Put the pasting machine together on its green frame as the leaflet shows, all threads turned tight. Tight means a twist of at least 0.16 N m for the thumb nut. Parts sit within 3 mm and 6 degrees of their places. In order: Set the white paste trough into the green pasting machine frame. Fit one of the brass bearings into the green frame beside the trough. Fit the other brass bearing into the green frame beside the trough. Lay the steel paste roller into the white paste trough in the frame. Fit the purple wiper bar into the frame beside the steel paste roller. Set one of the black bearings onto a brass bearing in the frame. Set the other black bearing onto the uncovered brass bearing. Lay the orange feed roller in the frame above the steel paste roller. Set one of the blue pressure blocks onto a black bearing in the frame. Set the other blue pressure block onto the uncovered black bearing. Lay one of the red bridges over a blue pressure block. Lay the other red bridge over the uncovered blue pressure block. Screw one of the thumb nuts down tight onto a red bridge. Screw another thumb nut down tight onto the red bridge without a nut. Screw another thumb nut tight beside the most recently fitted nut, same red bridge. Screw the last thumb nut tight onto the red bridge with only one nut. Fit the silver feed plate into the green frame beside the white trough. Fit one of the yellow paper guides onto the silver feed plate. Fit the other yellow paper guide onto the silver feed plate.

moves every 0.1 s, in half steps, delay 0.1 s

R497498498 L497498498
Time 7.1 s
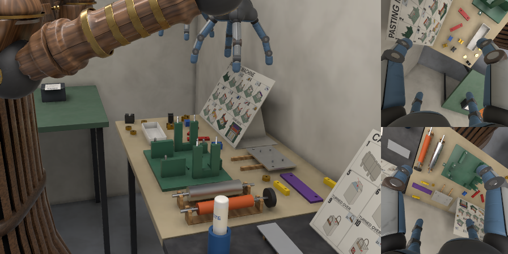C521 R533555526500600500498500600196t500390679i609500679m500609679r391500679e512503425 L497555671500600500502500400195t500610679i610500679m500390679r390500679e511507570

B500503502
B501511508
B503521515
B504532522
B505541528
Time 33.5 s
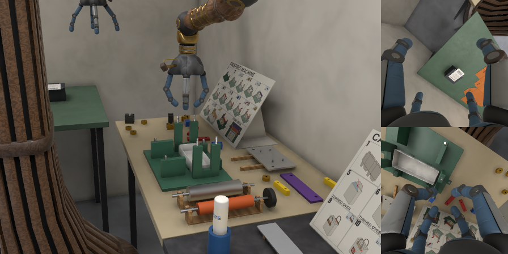C521 R499607586499600499502501600055t500462679i537500678m500537678r463500679e531504492 L383560732500600500531500405195t500610679i610500679m500390679r390500679e475470691

R479528567502520499500e494540572
R475540581502524499500e486552584
R473548588502524499500e479558588
R472552589502524499500e473558588
R472552586502526499500e469554586
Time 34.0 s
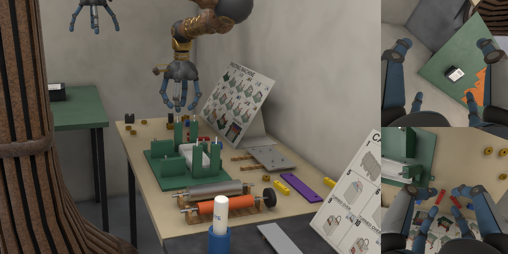C521 R493618607499600499522501598055t500462679i537500678m500537678r463500679e529516512 L383560732500600500531500405195t500610679i610500679m500390679r390500679e475470691

R473554585502524499500e465550584
R473554588504524499500e459548584
R473552585504524499500e455544582
R475550583502524499500e451540580
R479548567502520499500e455534567
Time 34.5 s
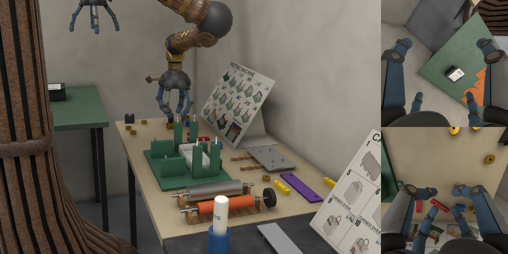C521 R486633632499600499545501589055t500462679i537500678m500537678r463500679e518529536 L383559732500600500531500405195t500610679i610500679m500390679r390500679e476470691

R486542542504512499500
R495528518
R500510503
R500500497502500499500
hold
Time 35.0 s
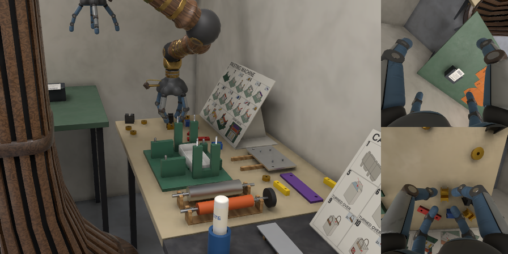C521 R483641641500600500552500586055t500463679i537500678m500537678r463500679e511535546 L383559732500600500531500405195t500610679i610500679m500390679r390500679e476470690

hold
R499514498502500499500
R497530497t500503500i498500501m500498501r503500500
R497532497t500509500i493500501m500493501r509500500
R497524497503502500500t500512500i488500500m500488500r512500500
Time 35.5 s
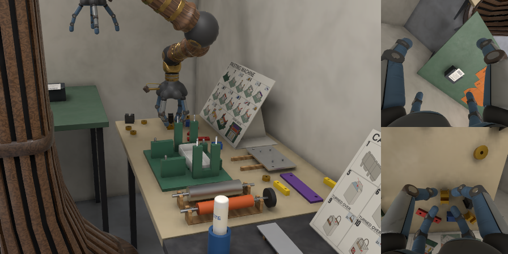C521 R483646641500600500552500585053t500464679i536500679m500536679r464500679e509537547 L383560732500600500531500405195t500610679i610500679m500390679r390500679e476470691

R499512496t500513500i487500500m500487500r513500500
Rt500513499i487500499m500486499r513500499
Rt500502498i496499497m499496497r504501497
R499500498t500504496i491497494m498492494r507502495
Rt500508494i486496491m497487491r511503492
